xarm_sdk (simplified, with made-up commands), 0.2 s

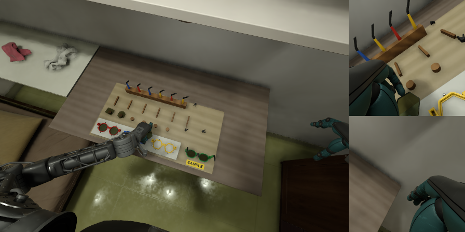R 449 -409 341, 0 0 -100, 100 0 0, 96, tips 15 -12 123, 21 106 124, 4 106 125, -13 107 122. L 352 208 53, 1 -3 -100, -100 4 -1, 23, tips 17 -20 107, 17 -72 108, 7 -44 64, -10 -42 57. Base. Head 17 69. Camera 213 17 821, 35 11 -93, 30 -96 0
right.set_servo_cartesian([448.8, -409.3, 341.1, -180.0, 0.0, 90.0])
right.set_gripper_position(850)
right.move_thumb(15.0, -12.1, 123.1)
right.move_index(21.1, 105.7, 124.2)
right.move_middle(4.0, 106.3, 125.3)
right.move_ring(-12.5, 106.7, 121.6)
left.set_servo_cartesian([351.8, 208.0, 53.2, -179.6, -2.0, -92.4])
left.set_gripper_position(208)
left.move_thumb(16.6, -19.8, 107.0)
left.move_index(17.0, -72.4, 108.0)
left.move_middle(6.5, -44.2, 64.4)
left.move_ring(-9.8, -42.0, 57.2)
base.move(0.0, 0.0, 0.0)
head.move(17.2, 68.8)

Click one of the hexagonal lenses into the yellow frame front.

right.set_servo_cartesian([449.0, -409.3, 341.2, -180.0, 0.0, 90.0])
right.move_thumb(14.9, -12.0, 123.1)
left.set_servo_cartesian([329.8, 164.4, 46.2, -179.4, -2.5, -89.9])
left.set_gripper_position(73)
left.move_thumb(16.8, -24.5, 105.8)
left.move_index(17.7, -67.4, 106.6)
left.move_middle(6.5, -44.3, 64.4)
left.move_ring(-9.8, -42.0, 57.1)
